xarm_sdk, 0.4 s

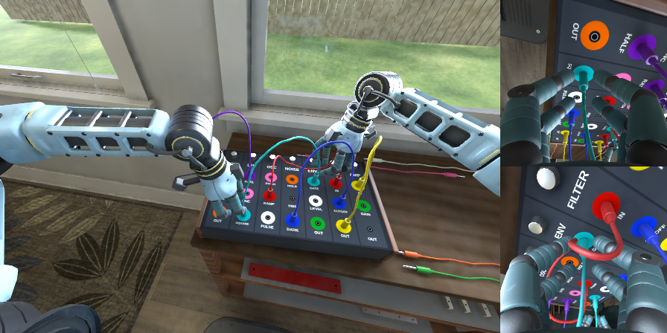R 532 -120 122, -12 22 -97, -87 -50 -1, 19, tips 19 -18 131, 19 18 131, -19 18 131, -19 -18 131. L 377 94 123, 7 -25 -97, 96 26 0, 19, tips 19 18 131, 19 -17 131, -19 -18 131, -19 18 131. Base. Camera 131 14 539, 66 12 -75, 18 -98 0
right.set_servo_cartesian([532.5, -120.2, 121.7, -179.6, 14.8, -59.9])
right.set_gripper_position(146)
right.move_thumb(18.6, -17.5, 131.0)
right.move_index(18.6, 17.9, 131.0)
right.move_middle(-18.6, 17.9, 131.0)
right.move_ring(-18.6, -17.9, 131.2)
left.set_servo_cartesian([376.7, 94.4, 122.6, 180.0, 14.8, 105.3])
left.set_gripper_position(144)
left.move_thumb(18.6, 17.8, 130.6)
left.move_index(18.6, -17.4, 130.9)
left.move_middle(-18.6, -18.0, 131.1)
left.move_ring(-18.6, 17.9, 130.8)
base.move(0.0, 0.0, 0.0)

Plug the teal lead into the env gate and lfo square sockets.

right.set_servo_cartesian([532.8, -121.1, 103.5, -179.7, 14.8, -59.9])
right.set_gripper_position(25)
right.move_thumb(18.6, -8.9, 131.1)
right.move_index(18.6, 9.4, 131.0)
right.move_middle(-18.6, 9.4, 131.1)
right.move_ring(-18.6, -9.4, 131.2)
left.set_servo_cartesian([376.6, 94.4, 122.2, 180.0, 14.8, 105.3])
left.set_gripper_position(143)
left.move_thumb(18.6, 17.4, 130.9)
left.move_index(18.6, -17.2, 131.0)
left.move_middle(-18.6, -18.4, 131.2)
left.move_ring(-18.6, 18.5, 131.1)
base.move(0.0, -0.2, 0.0)
